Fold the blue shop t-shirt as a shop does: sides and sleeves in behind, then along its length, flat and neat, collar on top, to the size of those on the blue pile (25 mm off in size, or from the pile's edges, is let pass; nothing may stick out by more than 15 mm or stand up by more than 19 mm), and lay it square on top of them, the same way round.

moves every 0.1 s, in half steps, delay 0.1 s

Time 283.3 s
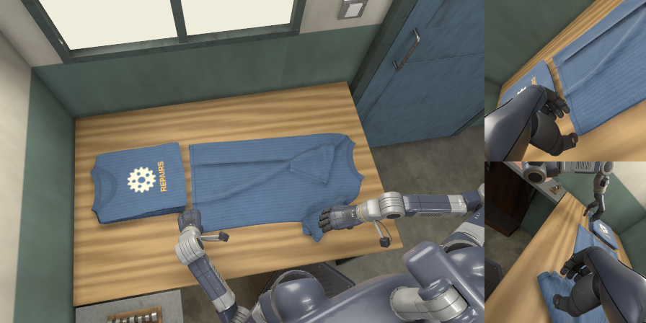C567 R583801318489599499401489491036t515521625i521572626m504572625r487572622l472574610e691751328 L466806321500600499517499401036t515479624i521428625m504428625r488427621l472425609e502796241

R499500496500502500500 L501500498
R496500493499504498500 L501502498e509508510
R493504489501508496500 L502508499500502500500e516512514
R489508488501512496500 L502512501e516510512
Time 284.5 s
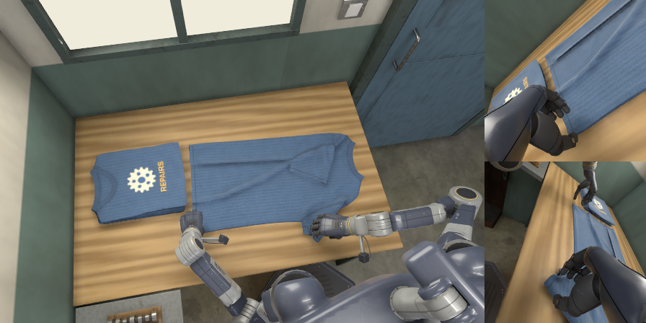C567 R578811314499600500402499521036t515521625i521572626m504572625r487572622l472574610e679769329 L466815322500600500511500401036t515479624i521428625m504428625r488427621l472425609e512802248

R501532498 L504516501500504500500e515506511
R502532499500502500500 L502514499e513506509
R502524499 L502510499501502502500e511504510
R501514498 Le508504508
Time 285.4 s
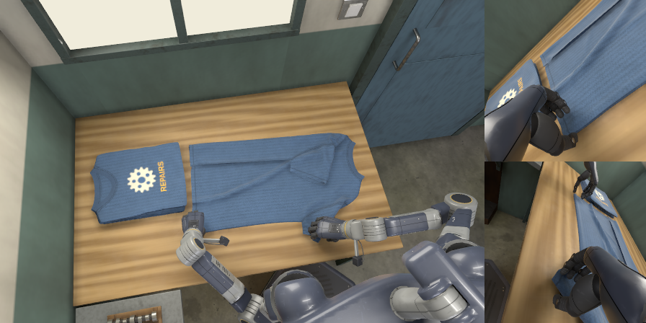C567 R578819314500600500403500524036t515521625i521572626m504572625r487572622l472574610e679772327 L467819322499600500509500400036t515479624i521428625m504428625r488427621l472425609e515804250

R502508499 L499510498
R502508499 L499510498
R501506498 L501508498
R501506498 L501506498
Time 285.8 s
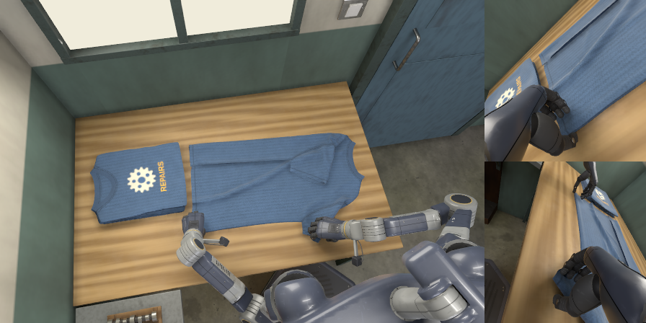C567 R578820314500600500403500524036t515521625i521572626m504572625r487572622l472574610e679772326 L467821322500600500509500400036t515479624i521428625m504428625r488427621l472425609e517804250

R502506499 L500506500
R500506500 L500504500
R499506498 L502504499
R501504498
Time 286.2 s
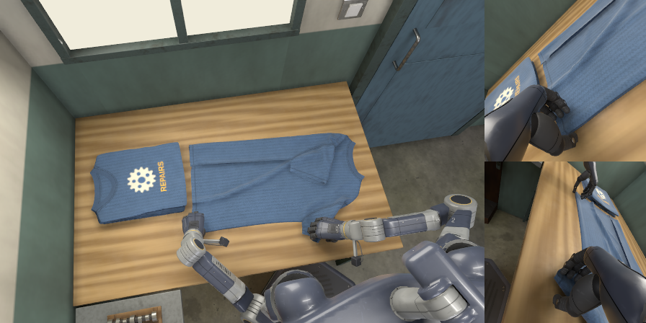C567 R577822314500600500403500524036t515521625i521572626m504572625r487572622l472574610e680773326 L467822322499600500509500400036t515479624i521428625m504428625r488427621l472425609e517804250

R502504499 L501502498
R502504499 L501502498
R501504498 L501502498
hold
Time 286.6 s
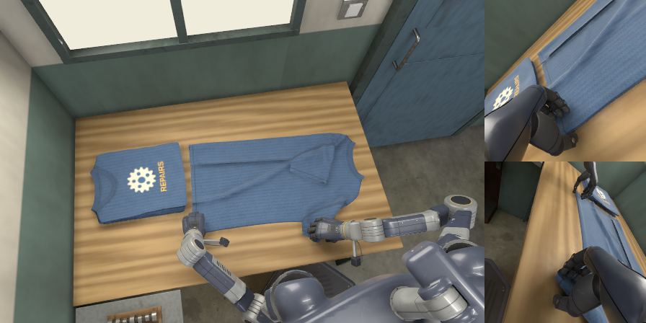C567 R577822314500600500403500524036t515521625i521572626m504572625r487572622l472574610e680773325 L467823322499600500509500400036t515479624i521427625m504428625r488427621l472425609e518805251

L501504498
R502504499
Lm500499500
Rm499500501 Li501501500
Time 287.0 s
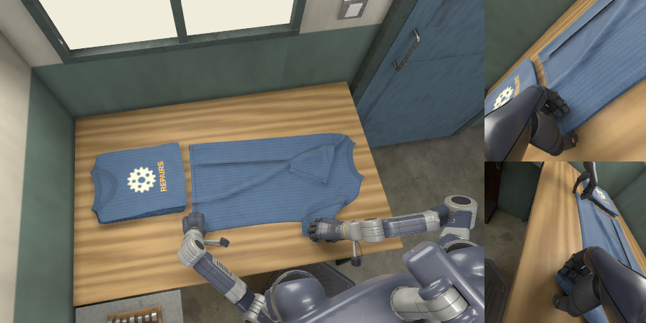C567 R577823314499600500403499524036t515521625i521572626m504572625r487572622l472574610e680773325 L467823322499600501509501400036t515479624i521427625m504428625r488427621l472425609e518805251

Ri500500499 L500502500
hold
Rm500501501
R502504499t500505500i500497501m500496501r500495500l500497500 Lt500496500i500504500m500503500r500504500l500504500
Rt500506500i500497501r500494500l500496500 Lt500495500i500505500m500504500r500505500l500505500
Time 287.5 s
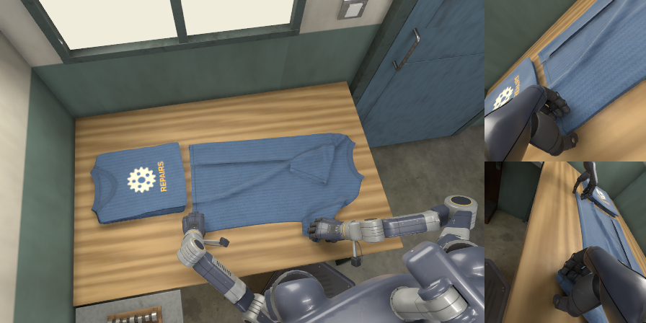C567 R577823314499600500403499524035t515521625i521572625m504572625r487572622l472574610e680773325 L467823322499600501509501400036t515479624i521428625m504428625r488427621l472425609e518805251

Rt500506500i500496500m500495500r500494500l500496500 Lt500495500m500504500l500505500
Rt500505500i500494500m500495500r500494500l500495500 L501502498t500496500i500505500m500504500r500505500l500505500
Rt500505500m500495500r500494500l500495500 Lt500496500i500505500m500504500r500505500l500505500
Rt500505500i500495500m500495500r500494500l500495500 L501504498t500496500i500505500m500504500l500505500
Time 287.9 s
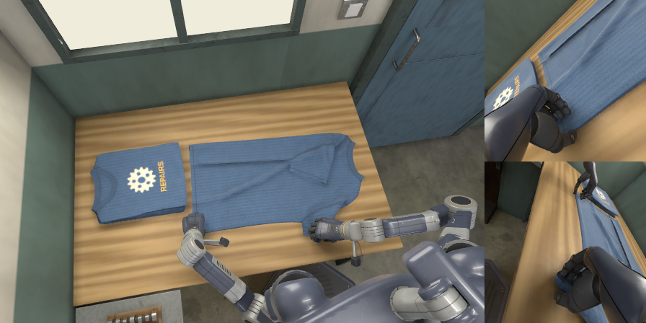C567 R577823314499600500403499524021t515530625i521566626m504565625r487563622l472568610e680773325 L467823322499600501509501400024t515472624i521434625m504434625r488435621l472433609e518805251

Rt500505500i500494500m500495500r500494500l500494500 Lt500496500i500505500m500504500r500505500l500505500
Rt500505500i500494500m500496500r500494500l500494500 Lt500496500i500505500m500504500r500505500l500505500
Rt500505500i500495500m500496501r500494499l500494500 L501506498t500496500i500505500m500504500r500505500l500505500
Rt500505500i500494500m500496501r500494499l500494500 Lt500496500i500506500m500504500r500505500l500506500
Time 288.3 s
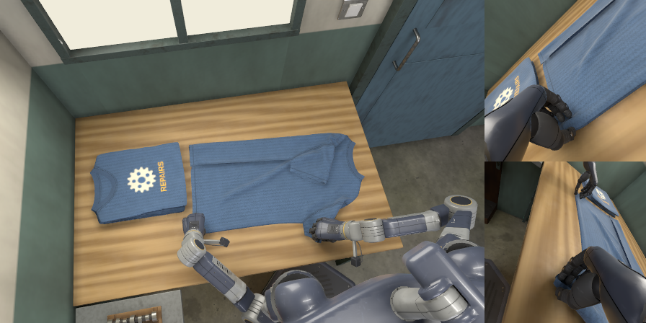C567 R577823314499600500403499524010t515535625i521560626m504560625r487557622l472561610e680773325 L467823322499600501509501400015t516468624i521438626m504438625r488440621l472438609e518805251

Rt500505500i500494500m500496501r500494500l500494500 Lt499496500i500506500m500504500r500505500l500506500
Rt500506500i500494500m500495500r500495500l500494500 L499508496t499495500i500506500m500504501r500505500l501506500
Rt500506500i500493499m500495500r500495500l500494500 L499508496t500495500i500501499m500504500r500505500l501506500
Rt500508499i500492499m500495500l500494499 Lt500494500m500505500r500505500l500506500
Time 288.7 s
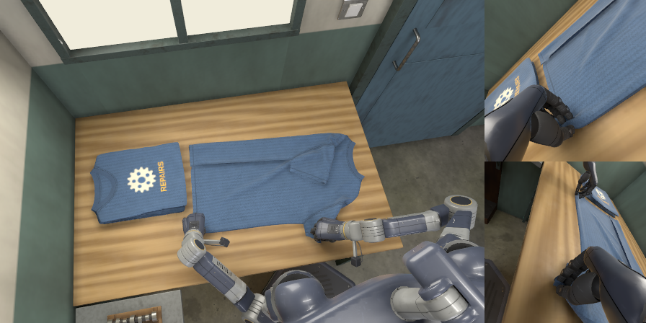C567 R577822314499600500403499524001t515538626i521554626m504555626r487549622l472553610e680773325 L467823322499600501509501400006t515463625i522443626m504443626r488446622l473447609e518805251

Rt500505499i500492498m500497500 L499506496t500494500m500506500r500505500
Rt501519493i499489496m501495498 Lt500493500r500505500
Rt503534485i498483492m501491495 L501506498t499493499i500499500m500505500
R501504498t505544477i497477489m501488494 Lm500501499r500499500l500499500
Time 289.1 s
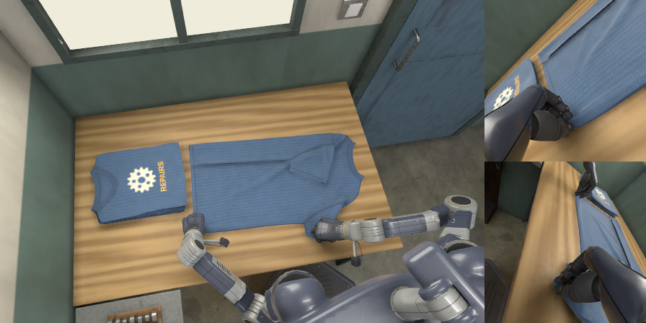C567 R577822314499600500403499524000t515538626i522552626m504553626r487548622l472549609e680773325 L467823322499600501509501400000t516459626i521442625m504447626r488452622l472451609e518805251

Lt501483493i499507498m500505498l500498500
R502504499 L499506498t503470485i499515494m501509495
Lt505462478i499520492m501512494
hold
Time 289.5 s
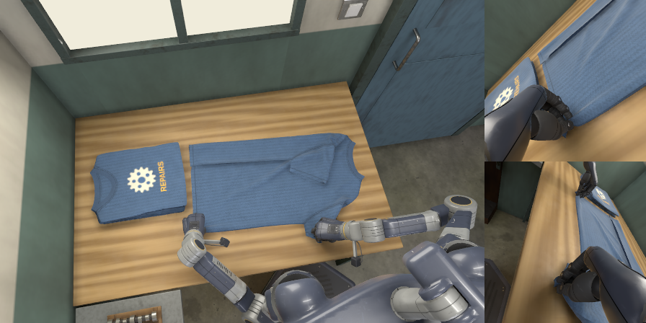C567 R577822314499600500403499524000t514540626i521552626m503553625r487548622l472549609e680773325 L467823322499600500509501400000t516456625i522442625m504447625r488450622l472449609e518805251

Lt504464479
Li495517492
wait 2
L499502498
hold
L499504498
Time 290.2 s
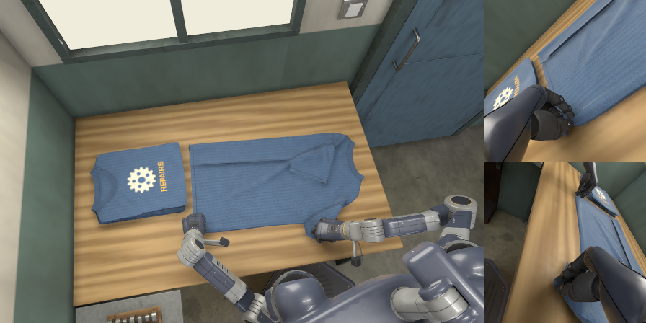C567 R577822314499600500403499524000t514540626i521552626m503553625r487548622l472549609e680773325 L467823322499600500509500400000t517455624i526444625m504447625r488450622l472449609e518805251

L501504498
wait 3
L499506498
hold
hold
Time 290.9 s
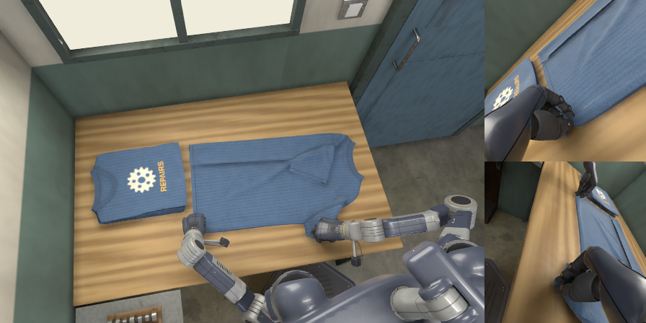C567 R577822314499600500403499524000t514540626i521552626m503553625r487547622l472549609e680773325 L467823322499600501509501400000t517455624i526444625m504448625r488450622l472449609e518805251

hold
R502506499
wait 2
R501502498 L500504500
R501498498 L501500498
R501492498 L501496498499500498500e500500508
R503486495499500498500 L501490496e499500511
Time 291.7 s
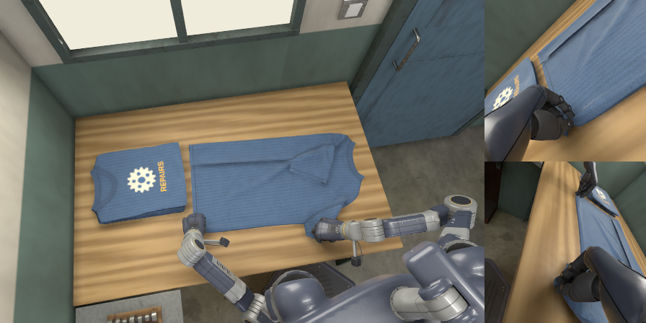C567 R578822314500600500403500524000t514540626i521552626m503553625r487547622l472549609e680773325 L467823322500600500509500400000t517455624i526444625m504448625r488450622l472449609e518805251

R502484493 L501484496e495498505
R502484491 L500482494500500500500
R503486489500496500500 L502484493
R505486488500492500500 L502486493
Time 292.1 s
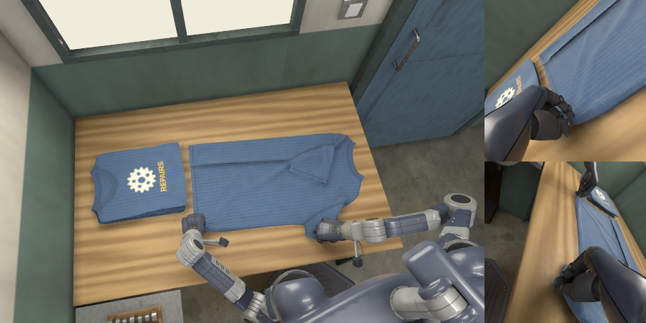C567 R578818312501600500403501523000t514540626i521552626m503553625r487547622l472549609e679772327 L467819321500600500509500400000t517455624i526444625m504448625r488450622l472449609e517804252

R507488486500492500500 L504486491
R508490481500492500500 L503486489
R508492481500492500500 L503488487
R508492481500494500500 L505490486
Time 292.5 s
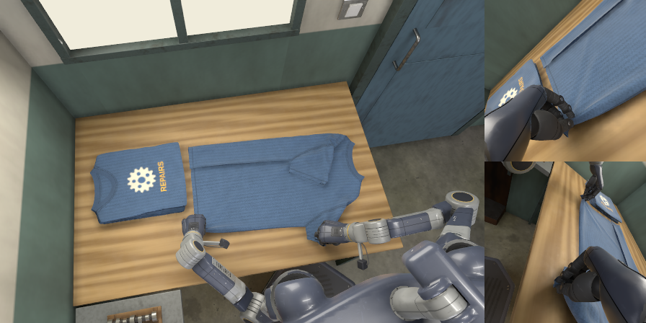C567 R579816309501600500402501518000t514540626i521552626m503553625r487547622l472549609e680770327 L467817320500600500509500400000t517455624i526444625m504448625r488450622l472449609e517804252

R507496486500496500500 L504492491
R506498490500496500500 L502496493
hold
hold
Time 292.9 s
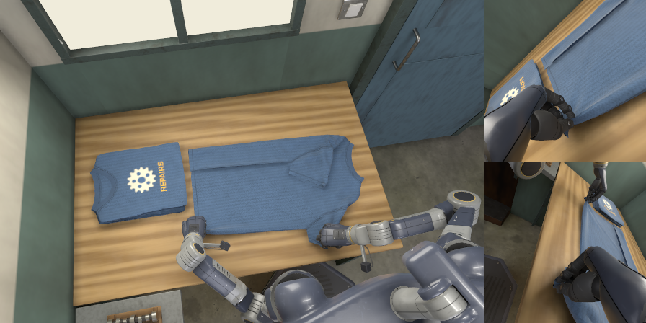C567 R580815307501600500401501514000t514540626i521552626m503553625r487547622l472549609e681769328 L468816318500600500509500400000t517455624i526444625m504448625r488450622l472449609e518804251

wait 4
R500498500 L502496499
R500494500
R501488502 L500494500500502500500
R501482504501500502500 L501492502
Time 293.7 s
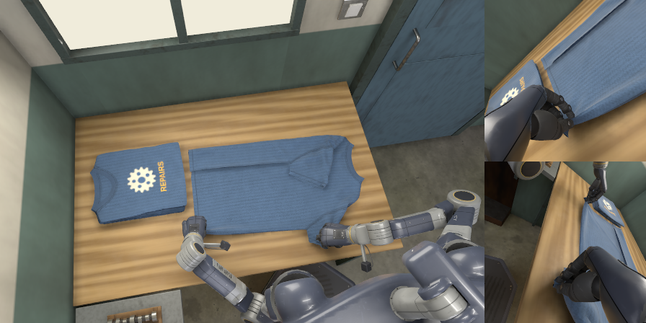C567 R580815307501600500401501514000t514540626i521552626m503553625r487547622l472549609e680769328 L468815318500600500509500400000t517455624i526444625m504448625r488450622l472449609e517804251

R500476508 L501492504
R501472512501498502500 L500490506500502500500
R500468516501498504500 L500486508
R497462521501498504500 L501484510500502500500
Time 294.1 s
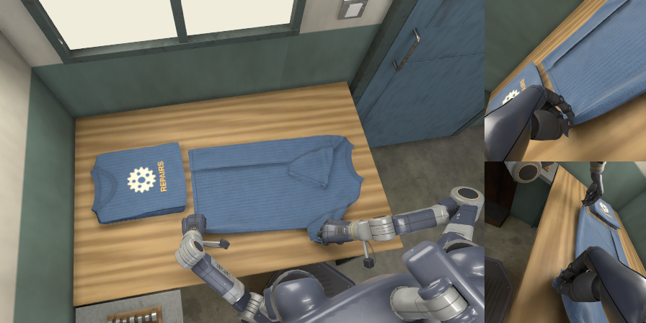C567 R580808310499600500401499513000t514540626i521552626m503553625r487547622l472549609e682765330 L468813320501600500507500400000t517454624i526444625m504448625r488450622l472449609e514803252

R499458527501498504500 L499484513500504500500
R498458532501498504500 L498484515
R497458538502498506500 L499482519500504500500
R496458542500498506500 L499482519
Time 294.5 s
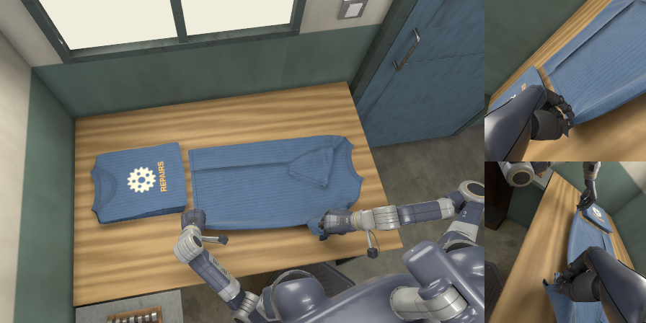C567 R579800316496600501401496512000t514540626i521552626m503553625r487547622l472549609e683760332 L467810323501600499505499400000t517454624i526444625m504448625r488450622l472449609e510802252

R496460549500500506500 L499482521502504501500
R495462553502500506500e510466506 L498484523502504501500
R497464559 L497484528500504500500
R496464565501500504500 L498484532500504500500
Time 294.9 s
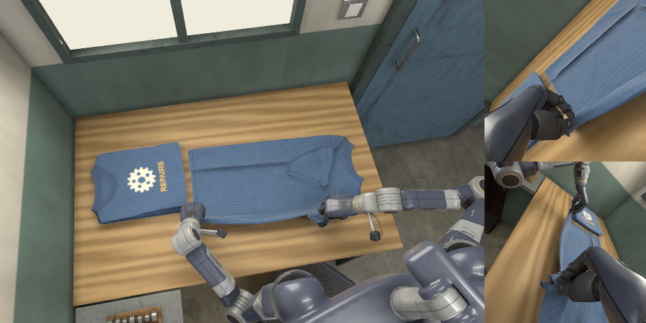C567 R578791328492600501401492511000t514540626i521552626m503553625r487547622l472549609e685752333 L467807328500600500502500400000t517454624i526444625m504448625r488450622l472449609e504800254

R493468570502500506500 L498484533500506500500
R494472572502500506500 L496486534
R496478571502500506500 L496488532502504499500
R496486571502500506500e489502507 L498492532502506499500
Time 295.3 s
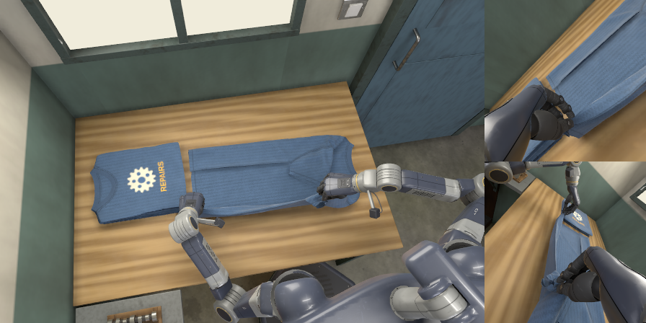C567 R576785344488599502401488511000t514540626i521552626m503552625r487547622l472549609e685749334 L466804336500600499498499400000t517454624i526444625m504448625r488450622l472449609e497796257

R495498569e483498513 L498498532
R493508570500502500500 L498502532501504502500
R493516570500504500500 L498506532501506502500
R493522568 L498510532
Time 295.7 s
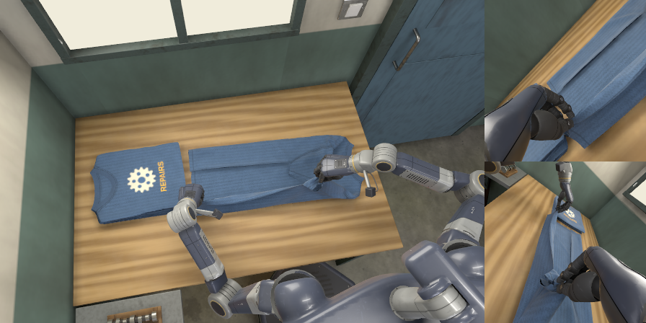C567 R575785360487599501402487511000t514540626i521552626m503552625r487547622l472549609e682749337 L465804343500600499494499400000t517454624i526444625m504448625r488450622l472449609e493794261

R495528567502504501500 L498512532502504499500
R496532563e474512511 L499512529502506499500e487488514
R496532555500502500500 L500514525500506500500
R496534549500502500500 L500516523501504502500
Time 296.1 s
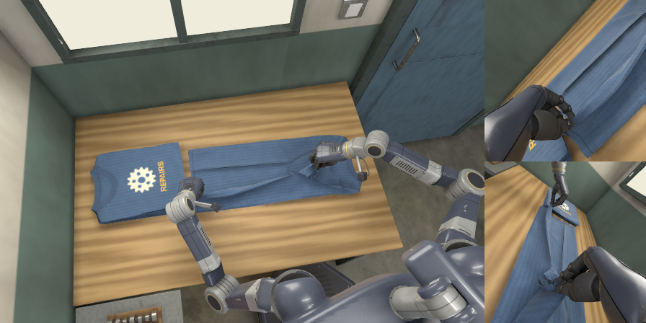C567 R573792375486599502402486513000t514540626i521552626m503552625r487547622l472549609e676753339 L464807350501600500490500400000t517454624i526444625m504449625r488450622l472449609e490791264

R497536544502504499500 L499516521
R498540540 L500518516500502500500
R496542534 L500518515
R497542530501502502500e478516504 L499520513500502500500
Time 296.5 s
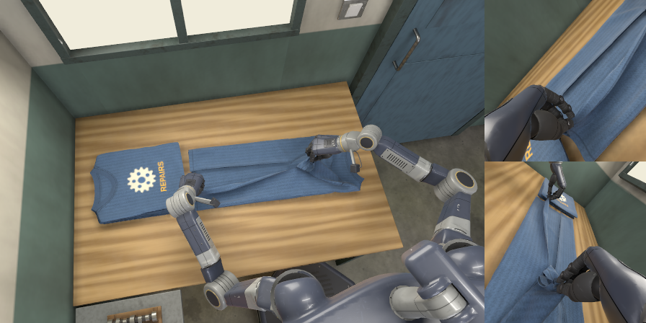C567 R572801384487599502402487515000t514540626i521552626m503552625r487547622l472549609e671757341 L464811355500600499488499401000t517454624i526444625m504449625r488450622l472449609e489791267

R498540525 L501518510
R499540521502502499500 L502516508502502501500
R500534515 L502516506502502501500
R501528510500502500500 L501512504500502500500
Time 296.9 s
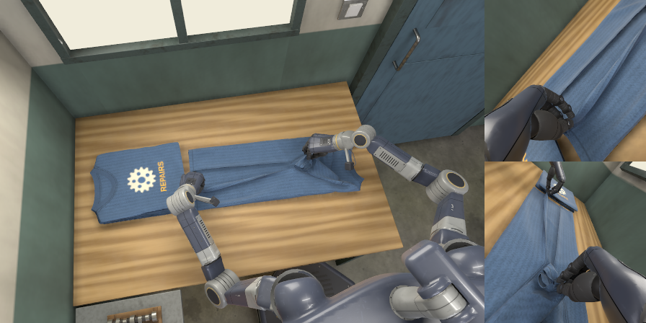C567 R571810390487599502402486516000t514540626i521552626m503552625r487547622l472549609e666761341 L464815358500600500487500401000t517454624i526444625m504449625r488450622l472449609e490791268

R500524508 L501510502
R501520504500502500500 L501508502
R501512502
R502506501 L502500499
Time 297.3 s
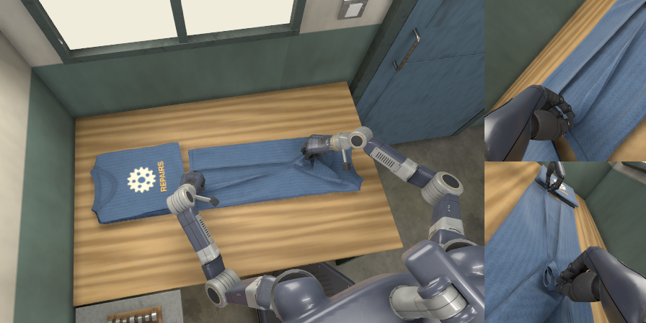C567 R571815392487599502402486518000t514540626i521552626m503552625r487547622l472549609e664764341 L464818359500600500486500401000t517454624i526444625m504449625r488450622l472449609e490791269

R502502499 L501500498
hold
hold
hold
R501494496 L501496498
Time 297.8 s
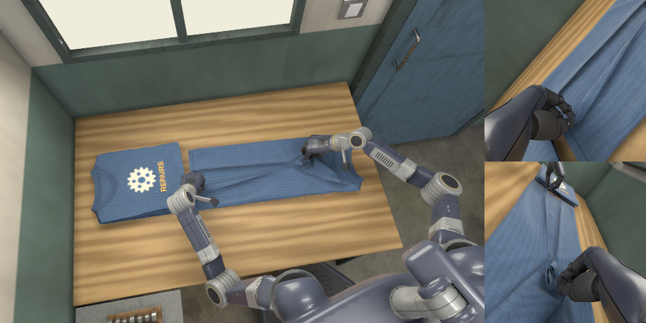C567 R571816392487599502402486518000t514540626i521552626m503552625r487547622l472549609e664764340 L464818358500600500486500401000t517454624i526444625m504449625r488450622l472449609e491791268

R502488491500502500500 L501492496
R503482487500504500500 L502488493
R501474481500504500500 L502484491500498500500
R502466475499506498500e519476503 L503480487
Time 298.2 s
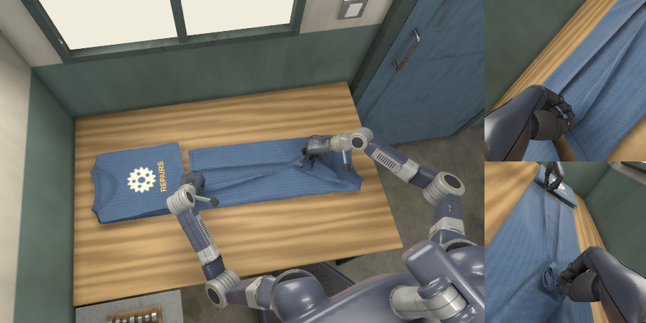C567 R571812390487599503403486520000t514540626i521552626m503552625r487547622l472549609e666763340 L464816358500600500487500401000t517454624i526444625m504449625r488450622l472449609e490791268

R502460467499508498500e524470504 L502476483500498500500
R502456460499510498500e525472500 L503474481500496500500
R504454458499510498500e524474498 L503474479500496500500
R503458456499510498500e522474498 L504476476500496500500
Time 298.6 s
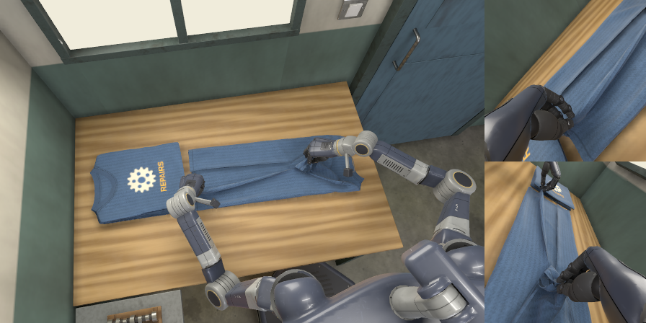C567 R571804383488599503404488526000t514540626i521552626m503552625r487547622l472549609e670758340 L464812354500600500489500401000t517454624i526444625m504449625r488450622l472449609e490791267

R504462453499510498500e520474499 L504480476500496500500
R504466451499510498500e520476497 L504484476500496500500
R505470449498508499500e516478498 L504488474500496500500
R505474449498508499500 L503490472500496500500
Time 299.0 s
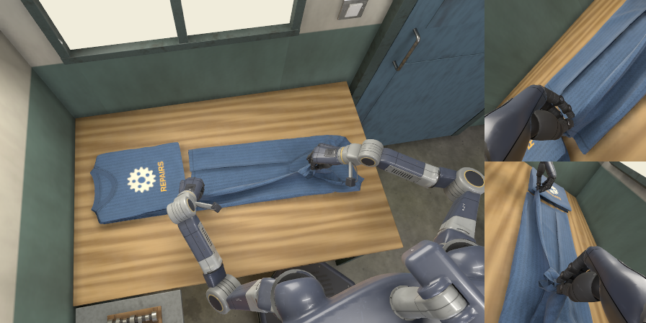C567 R572795371490599504406490534000t514540626i521552626m503552625r487547622l472549609e677751340 L465808348500600500493500400000t517454624i526444625m504449625r488450622l472449609e492793263

R505476449499510498500 L505492472500496500500
R507478447499510498500 L505492470500496500500
R506480445499510498500 L504494468
R508482442498510499500e506488498 L504494468498496501500
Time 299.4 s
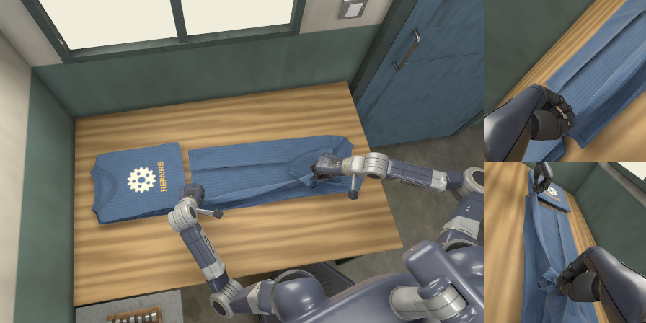C567 R573791361492600504409491540000t514540626i521552626m503552625r487547622l472549609e679749339 L465806343500600500495500400000t517454624i526444625m504449625r488450622l472449609e494794261

R507484440498510499500 L506496466
R508486444499510498500 L506496466500496500500
R509490448499508498500 L505496470
R507494455499506498500 L504498474499498498500e509504485
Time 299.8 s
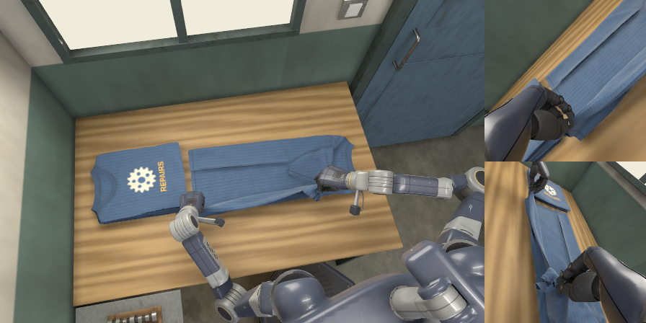C567 R575788348493600504412492547000t514540626i521552626m503553625r487547622l472549609e680747338 L466806335500600500498500400000t517454624i526444625m504449625r488450622l472449609e498797257

R505496464499506498500 L503498479499498498500e505502486
R504498476 L502498485500498500500
R502498485 L502500491
hold
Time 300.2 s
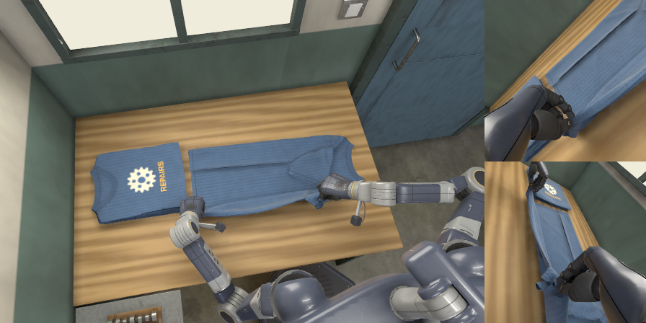C567 R576787343494600504414493550000t514540626i521552626m503553625r487547622l472549609e679748339 L466805332500600500500500400000t517454624i526444625m504449625r488450622l472449609e499798255

L501498498
hold
hold
hold
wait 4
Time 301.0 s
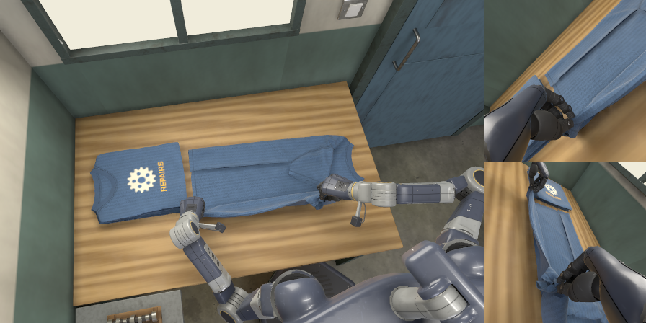C567 R576787342494600504414493550000t514540626i521552626m503553625r487547622l472549609e679748339 L466805332500600500500500400000t517454624i526444625m504449625r488450622l472449609e500798255

hold
R501500502500502500500 L502498501
R500500508 L501498504
R498500517500502500500 L500500508
R498502525500502500500e499492502 L499500513500502500500
R497504536500504500500 L499500519500504500500
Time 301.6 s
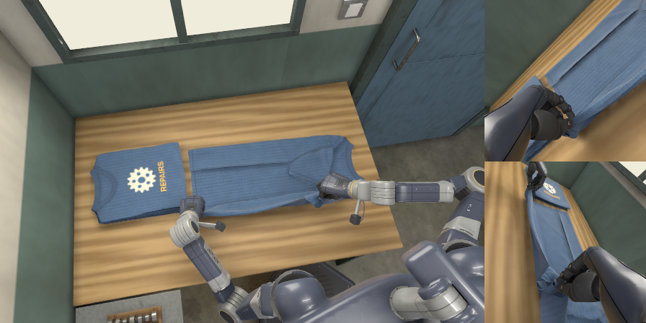C567 R575788344494600504414493551000t514540626i521552626m503553625r487547622l472549609e679748339 L466806333500600500500500400000t517454624i526444625m504449625r488450622l472449609e499797256

R495506545500504500500 L500500523
R492510550500504500500 L498502525500504500500
R493514551499504498500 L499504527
R494516549499506498500 L498504525502504501500
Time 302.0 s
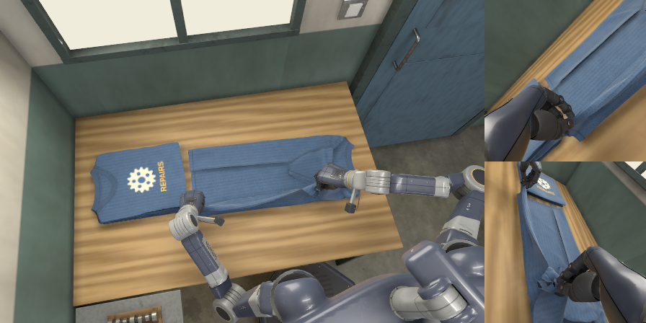C567 R574790356495600503416494554000t514540626i521552626m503553625r487547622l472549609e677748340 L466806339501600499496499400000t517454624i526444625m504449625r488450622l472449609e495795259

R496516547500506500500e487504505 L500504523502504501500
R495518543500504500500e487504505 L500504523500504500500
R496520540500506500500e487506505 L499506521500504500500
R497524538500506500500e487506505 L499508519500504500500
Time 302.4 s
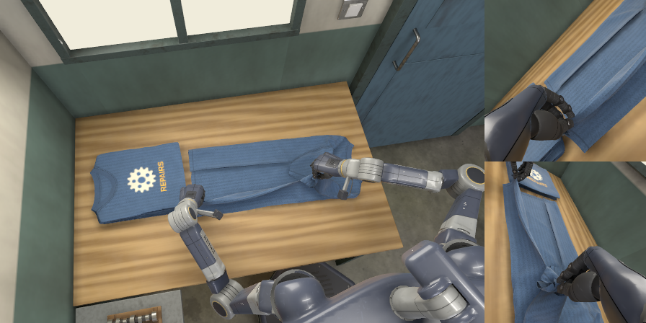C567 R572793365496600503417495556000t514540626i521552626m503553626r487547622l472549609e675748341 L465807344500600499494499400000t517454624i526444625m504449625r488450622l472449609e494794261

R497526536500506500500 L499510519502504499500
R497530536 L499512519502504501500
R496534534502504499500 L501516518501504502500
R498540532500506500500 L500518516500504500500
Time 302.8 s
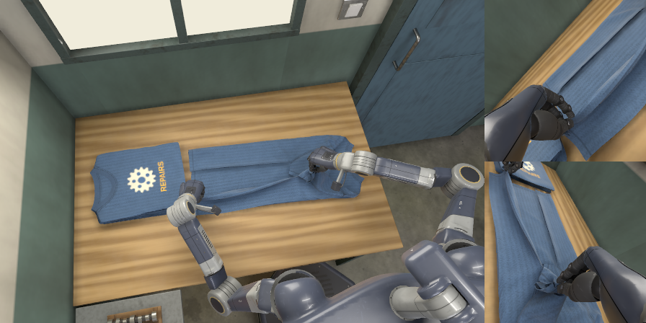C567 R571799374496600502420496559000t514540625i521552626m503553626r487547622l472549609e672750342 L465810349500600500491500400000t517454624i526444625m504449625r488450622l472449609e492793263

R497542530500506500500 L500520515500504500500
R498542525500506500500 L499520513
R499540521 L499520511500502500500
R500534516502504499500e488510501 L500518508502504499500
